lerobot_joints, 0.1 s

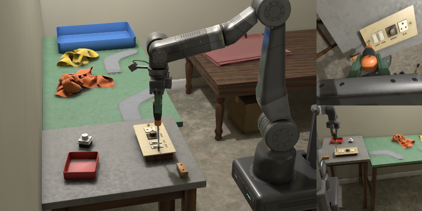R joints 9 16 88 0 76 10, 452 -128 214, 0 0 -100, -32 -95 0, 31. Torso joints 385. Base. Camera 758 1290 960, -19 -87 -45, -98 22 -1
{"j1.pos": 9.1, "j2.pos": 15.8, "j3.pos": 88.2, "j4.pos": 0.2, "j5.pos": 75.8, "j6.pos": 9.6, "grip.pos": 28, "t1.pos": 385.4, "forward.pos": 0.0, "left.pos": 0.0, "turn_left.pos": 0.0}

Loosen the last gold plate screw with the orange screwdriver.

{"j1.pos": 9.2, "j2.pos": 15.9, "j3.pos": 88.4, "j4.pos": 0.3, "j5.pos": 75.6, "j6.pos": -19.5, "grip.pos": 20, "t1.pos": 385.2, "forward.pos": 0.0, "left.pos": 0.1, "turn_left.pos": 0.0}
